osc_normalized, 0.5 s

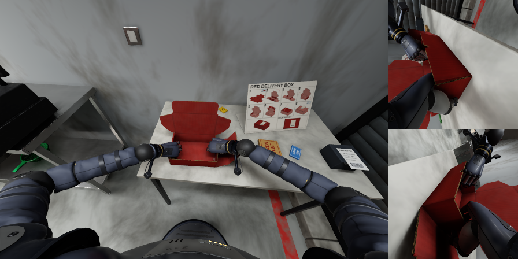R 526 -80 28, 52 2 -85, 5 100 5, 0, tips 12 35 108, 20 48 106, 6 46 60, -10 43 56, -22 42 51. L 511 151 24, 67 15 -73, -6 99 15, 5, tips 14 -42 122, 21 -61 123, 4 -61 123, -12 -62 121, -27 -65 109. Base. Camera 123 4 647, 66 4 -75, 6 -100 0

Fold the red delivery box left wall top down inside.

[0.000, 0.000, 0.000, 0.000, 0.000, 0.000, 1.00, 0.000, 0.000, 0.000, 0.000, 0.000, 0.000, 0.000, 0.000, 0.000, 0.000, 0.000, 0.000, 0.000, 0.000, 0.000, 0.013, 0.003, -0.027, 0.047, -0.066, -0.010, 1.00, -0.018, 0.124, 0.075, 0.003, -0.069, 0.025, -0.001, -0.033, 0.012, -0.002, -0.010, -0.001, -0.001, -0.007, 0.006, 0.000, 0.000, 0.000]
